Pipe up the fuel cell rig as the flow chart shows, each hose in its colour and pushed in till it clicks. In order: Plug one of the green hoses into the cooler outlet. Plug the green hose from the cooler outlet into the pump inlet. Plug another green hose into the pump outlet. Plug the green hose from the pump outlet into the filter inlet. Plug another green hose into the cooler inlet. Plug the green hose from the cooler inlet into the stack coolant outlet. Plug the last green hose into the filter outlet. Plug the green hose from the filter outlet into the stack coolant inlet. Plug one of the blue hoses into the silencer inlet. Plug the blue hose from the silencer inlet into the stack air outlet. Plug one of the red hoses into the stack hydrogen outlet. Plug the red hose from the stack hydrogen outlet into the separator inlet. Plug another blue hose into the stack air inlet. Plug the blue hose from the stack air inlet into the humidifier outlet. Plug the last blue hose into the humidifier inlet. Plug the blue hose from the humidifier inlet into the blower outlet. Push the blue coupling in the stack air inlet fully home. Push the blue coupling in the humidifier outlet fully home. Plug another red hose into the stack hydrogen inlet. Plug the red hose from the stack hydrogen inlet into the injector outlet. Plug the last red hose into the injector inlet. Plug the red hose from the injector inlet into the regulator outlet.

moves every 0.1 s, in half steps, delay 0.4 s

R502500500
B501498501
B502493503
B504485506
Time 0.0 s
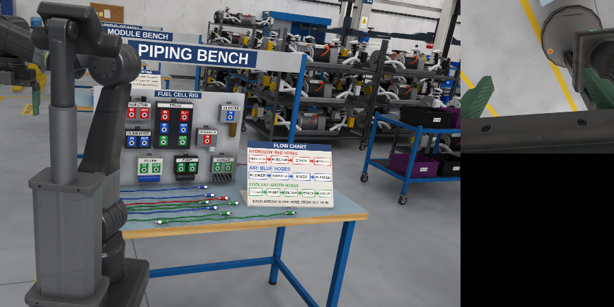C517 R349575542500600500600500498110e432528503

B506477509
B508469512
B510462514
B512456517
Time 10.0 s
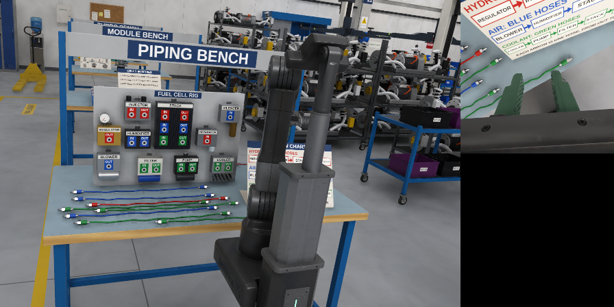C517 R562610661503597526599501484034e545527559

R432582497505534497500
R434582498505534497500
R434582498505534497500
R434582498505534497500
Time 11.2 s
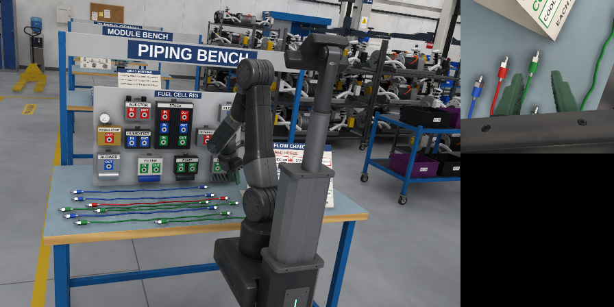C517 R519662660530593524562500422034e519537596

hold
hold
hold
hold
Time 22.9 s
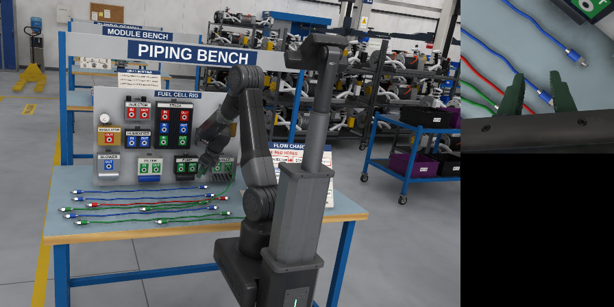C517 R481663678467591525541490591030e518540604

R445508432495462503500
R445508430496462501500
R447508432496462501500
R447508432496462501500
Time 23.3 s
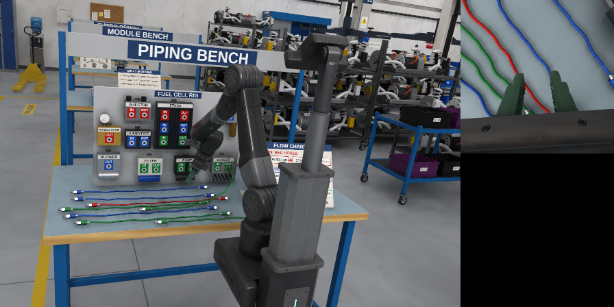C517 R469665664460591511514494599030e515540601

R447508432496462501500
R447504432496462501500
R449504437496464501500
R454506443496468501500
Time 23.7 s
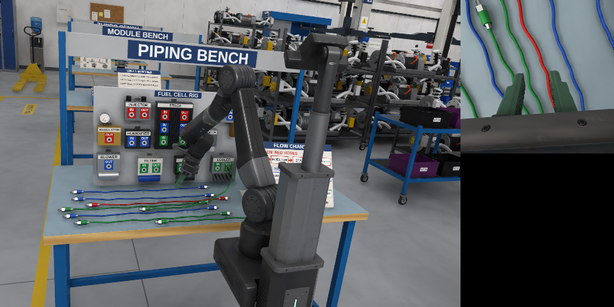C517 R457667649459591497486497599030e509541599

R467516457496476501500
R479522471498484499500
R494516486
R499504496
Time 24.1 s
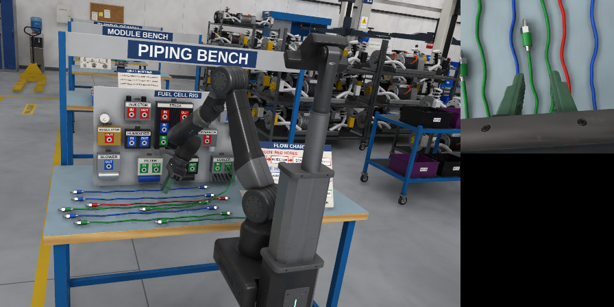C517 R446669636461591484461499592030e503543597

hold
hold
R502498499
hold
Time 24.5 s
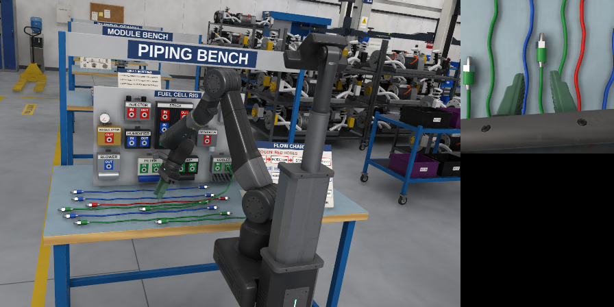C517 R443672633463591481454500589030e499545598

hold
R504498499
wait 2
R502498499
hold
R495508496500504500500
R479528494501510498500
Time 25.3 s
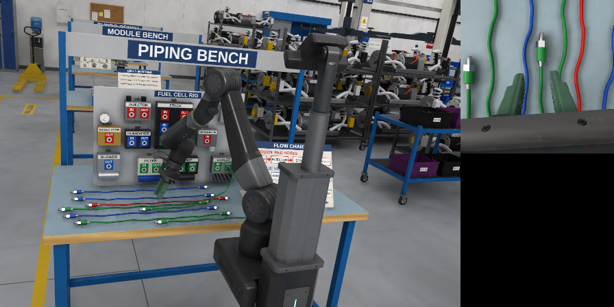C517 R443672633463591481454500589030e500545598

R467544491501514496500
R467554491503512497500
R476548491
R486536492
R493522496
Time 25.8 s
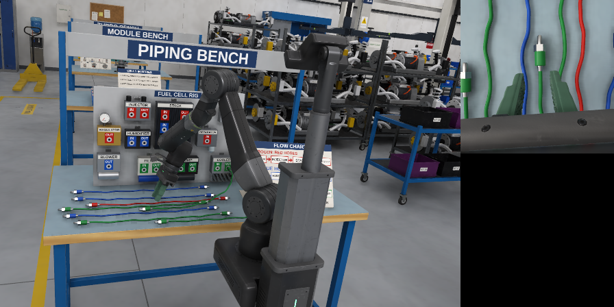C517 R439677632463592483460501592030e495547598

R497512497
R499506498
R499506498500502500470
hold
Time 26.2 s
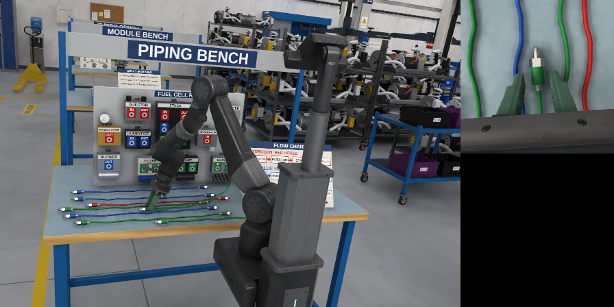C517 R435686630464592485462500593031e488552600

hold
hold
hold
hold
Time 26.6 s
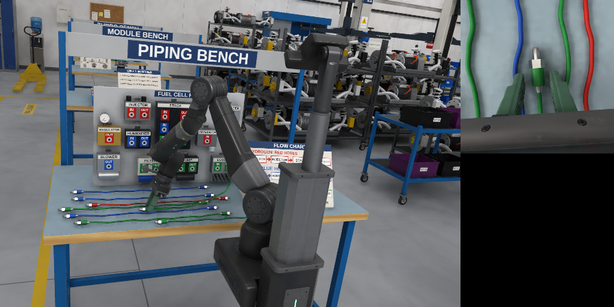C517 R435686630464592485463501593024e488553600

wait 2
R506480508500506500500
R510460517500514500500
R518462530500526500500
R524478540500534500500
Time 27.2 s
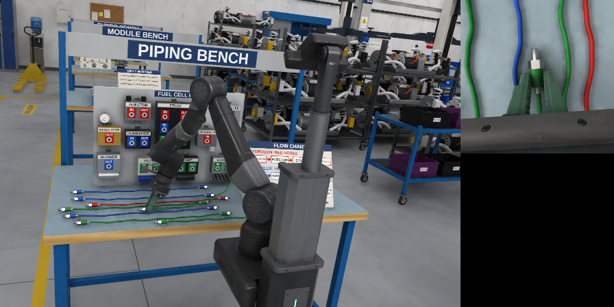C517 R435686630464592485463500593015e488553600

R526486547502538501500
R528486548502538501500
R528484548500538500500
R527484550500538500500
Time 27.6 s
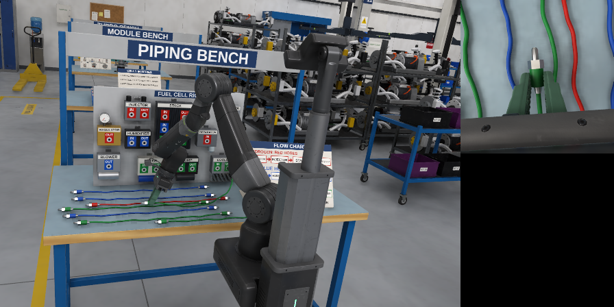C517 R438680636462592491479501598015e493549599

R525484549500538500500
R526484547502538501500
R528484548502540501500
R528486548500540500500
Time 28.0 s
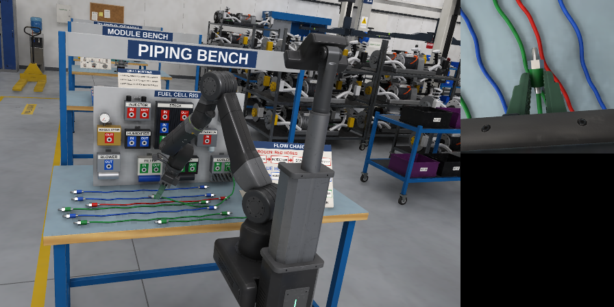C517 R443677647461592502507500600015e497547601

R525486549500538500500
R525486549501538498500
R528484548502538499500
R526484547502538501500
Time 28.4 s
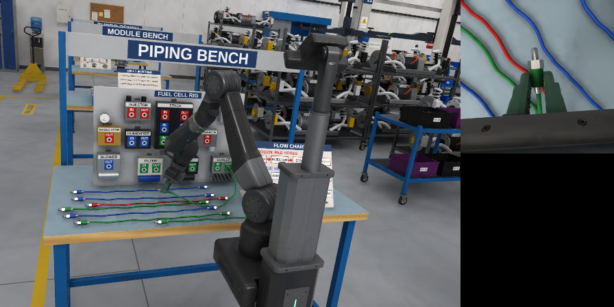C517 R448674657463592514536500593015e500546601

R526486547500540500500
R528488548500540500500
R528486548502538501500
R526484547502538501500
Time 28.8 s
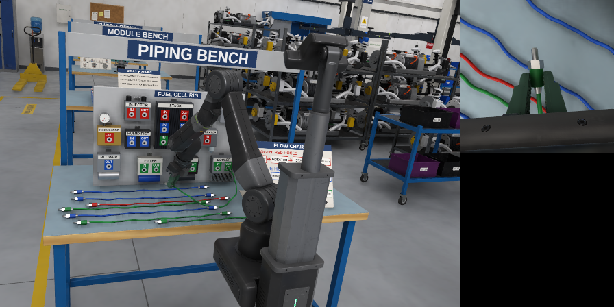C517 R453672668469592524560500580015e501546603

R526484547500540500500
R526486545500538500500
R524488538500534500500
R520490533501528498500
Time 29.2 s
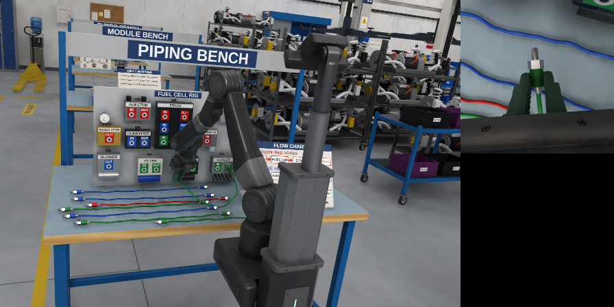C517 R459669678476592532580500560015e502547605

R509492532502518499500
R499496531502510501500
R498498520
hold
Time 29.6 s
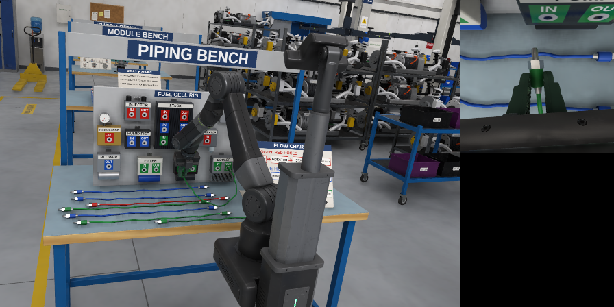C517 R463667687486592536593500538015e502548608

R502498499500500500500
hold
hold
R499496502
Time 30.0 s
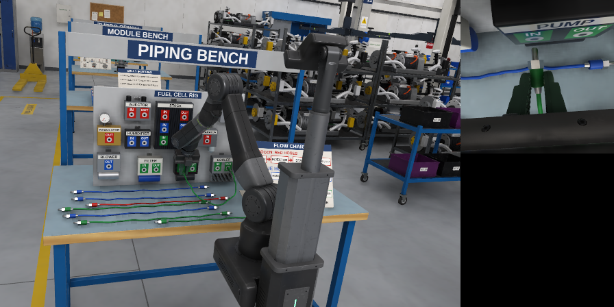C517 R463666692487592537594500533015e502550610

R500494506
R499496510
R497498512
R496498513
R497498512
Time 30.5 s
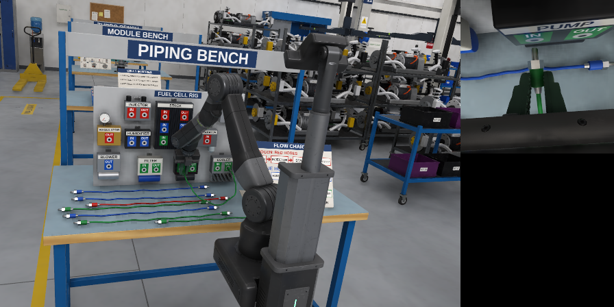C517 R463666693487592537594500533015e502550610

R498496508
R499498504
hold
hold
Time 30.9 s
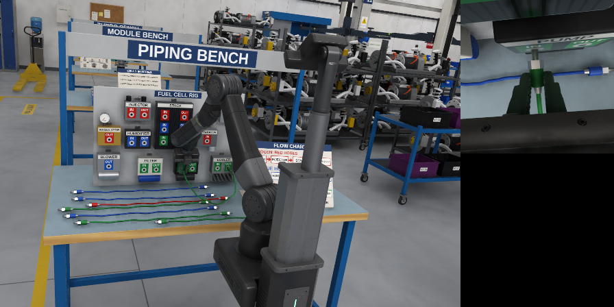C517 R462666695487592537594500533015e501551612

R497498510504500501500
R494500519
R493500525
R492498527503500503500
R490498526
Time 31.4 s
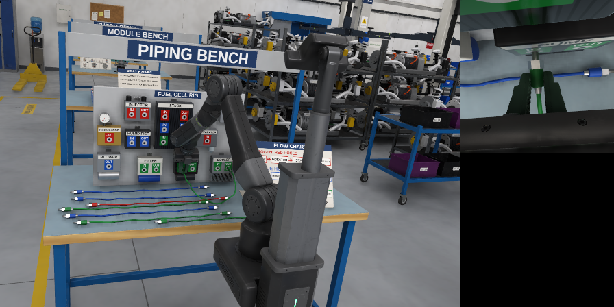C517 R462666696488592537594499533015e501551612

R491498524
hold
hold
R497496510506500502500
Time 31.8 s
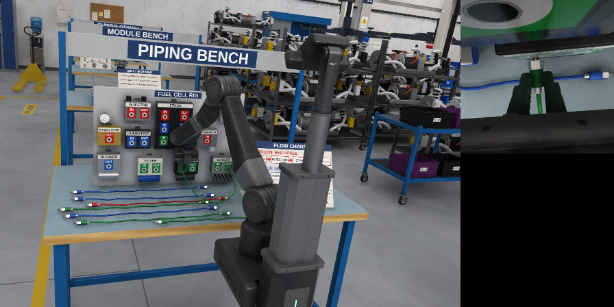C517 R461666697488593536594500533015e500553614

R501496498504500501500
R503496497
R503496497
R503496497500500500500
hold
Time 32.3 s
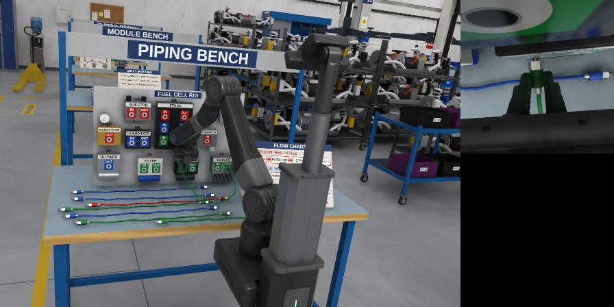C517 R461666697488592536594499533015e500552613

R502496499
hold
R499496504500500500500
R497496512498500499500
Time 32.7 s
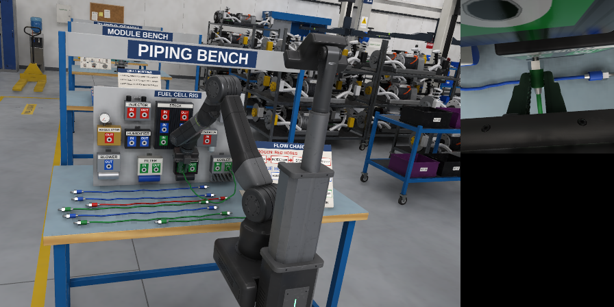C517 R461666697488592536594499533015e501552613

R494496519
R492496527
R492498527
hold
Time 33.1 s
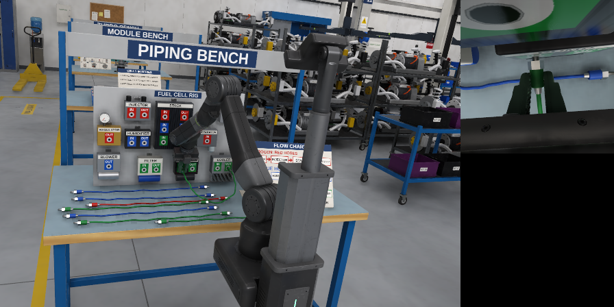C517 R461666697489593535594499533015e500552613

hold
R498496506503500503500
R502496494501500502500
R504496493502500501500
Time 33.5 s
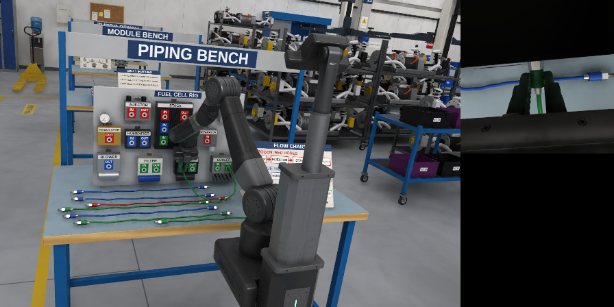C517 R461666698489594533594499533015e500554615

hold
R504494495
hold
hold
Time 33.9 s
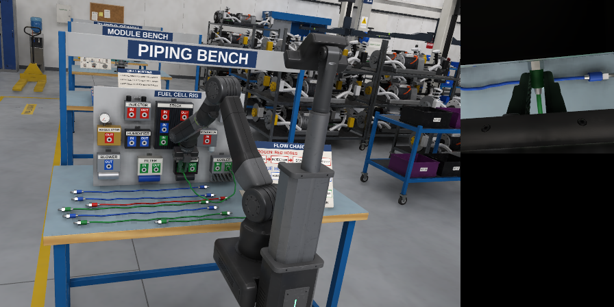C517 R461666698488594533594500533015e500553614

R502494499
R502496501500500500515
R501496502
hold
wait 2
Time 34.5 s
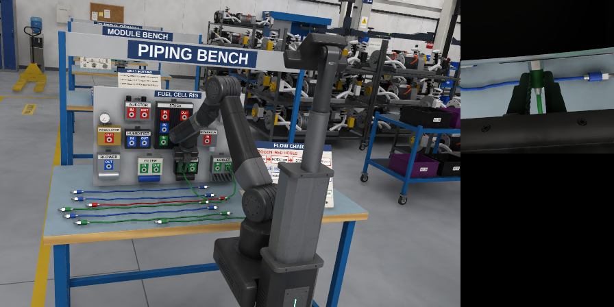C517 R461666698489594533594499533015e500553614

hold
R499472483500498500500
R491450466500494500504
R466454446502482501500
R438482432502470501500
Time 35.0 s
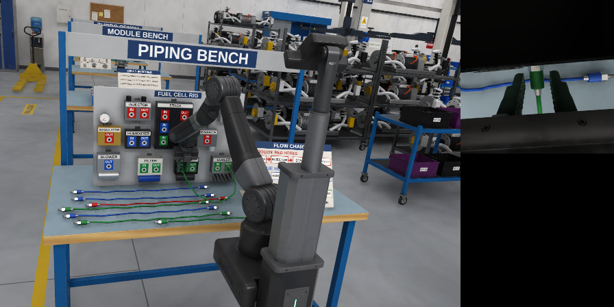C517 R461665698489594533594499533030e500553614

R422500425500464500500
R418506424500464500500
R417508426499462502500
R418510424499462502500
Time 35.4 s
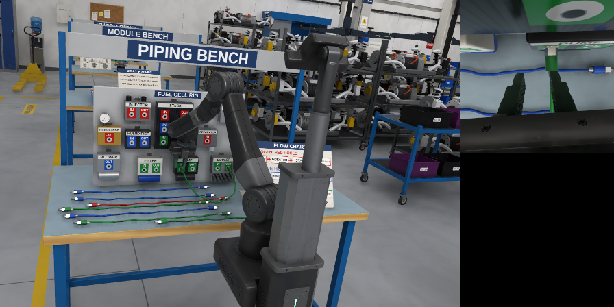C517 R454658688484593533589499545034e501548606

R417510426501464502500
R417510426501464502500
R418510424499462502500
R418510424499462502500
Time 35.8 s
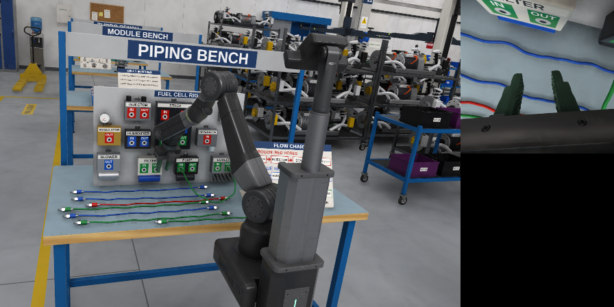C517 R436660673476593527574499568034e495548600

R417510426499464502500
R419510427499464502500
R419508427499462502500
R420510425499462502500
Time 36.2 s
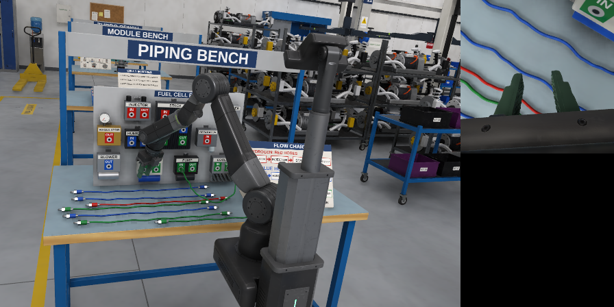C517 R417663657469593520553499585034e488550594

R419510427499464502500
R419510427499464502500
R417510426499464502500
R419510427499464502500
